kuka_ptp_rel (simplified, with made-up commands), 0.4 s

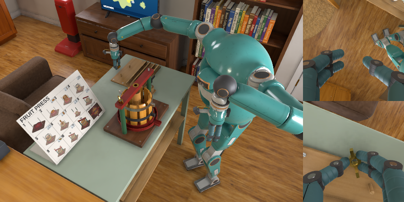R joints 66 75 -75 54 -80 70 -72, 485 -588 35, -1 -3 -100, -45 -89 3, 11, tips 0 -14 145, 12 12 146, -12 14 146. L joints 94 98 -53 112 -65 108 -75, 356 359 368, 1 0 -100, -47 -88 0, 32, tips 0 25 146, 12 -24 146, -12 -24 147. Torso joints 475. Base. Camera 781 816 1129, -26 -65 -71, -93 37 0

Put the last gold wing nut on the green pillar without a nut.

R: PTP_REL {A1 3.68, A2 10.56, A3 1.51, A4 27.06, A5 -3.49, A6 2.90, A7 5.63}
R: GRIP(0.0)
R: SET_thumb({thumb_x 0.0, thumb_y 5.0, thumb_z -3.6})
R: SET_index({index_x 0.0, index_y -5.0, index_z -3.3})
R: SET_middle({middle_x 0.0, middle_y -4.0, middle_z -2.5})
L: GRIP(32.0)
